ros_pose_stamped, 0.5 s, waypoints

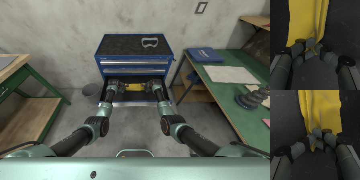R 696 -103 691, 49 21 -85, 87 -5 49, 0, tips 0 -7 146, 12 3 147, -12 5 147. L 691 109 689, 48 -20 -85, -87 -6 -48, 0, tips 0 6 146, 12 -7 148, -12 -7 147. Base. Head 0 52. Camera 130 0 1385, 62 0 -79, 0 -100 0
right_pose: {position: {x: 0.6965, y: -0.1034, z: 0.6906}, orientation: {x: 0.677, y: 0.683, z: 0.255, w: 0.103}}
right_gripper: {position: 0.0000}
right_thumb: {thumb_x: 0.0000, thumb_y: -0.0069, thumb_z: 0.1459}
right_index: {index_x: 0.0115, index_y: 0.0027, index_z: 0.1473}
right_middle: {middle_x: -0.0115, middle_y: 0.0046, middle_z: 0.1466}
left_pose: {position: {x: 0.6914, y: 0.1089, z: 0.6894}, orientation: {x: -0.683, y: 0.678, z: -0.252, w: 0.104}}
left_gripper: {position: 0.0000}
left_thumb: {thumb_x: 0.0000, thumb_y: 0.0061, thumb_z: 0.1462}
left_index: {index_x: 0.0115, index_y: -0.0069, index_z: 0.1478}
left_middle: {middle_x: -0.0115, middle_y: -0.0070, middle_z: 0.1467}
base: {forward: 0.0000, left: 0.0000, turn_left: 0.000}
head: {pan: 0.001, tilt: 0.900}

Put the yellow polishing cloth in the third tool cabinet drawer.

right_pose: {position: {x: 0.7050, y: -0.1060, z: 0.6902}, orientation: {x: 0.675, y: 0.684, z: 0.254, w: 0.109}}
right_gripper: {position: 0.0001}
right_thumb: {thumb_x: 0.0000, thumb_y: 0.0158, thumb_z: 0.1330}
right_index: {index_x: 0.0115, index_y: -0.0160, index_z: 0.1372}
right_middle: {middle_x: -0.0115, middle_y: -0.0121, middle_z: 0.1377}
left_pose: {position: {x: 0.6995, y: 0.1111, z: 0.6891}, orientation: {x: -0.684, y: 0.677, z: -0.248, w: 0.113}}
left_thumb: {thumb_x: 0.0000, thumb_y: -0.0172, thumb_z: 0.1329}
left_index: {index_x: 0.0115, index_y: 0.0138, index_z: 0.1375}
left_middle: {middle_x: -0.0115, middle_y: 0.0101, middle_z: 0.1381}
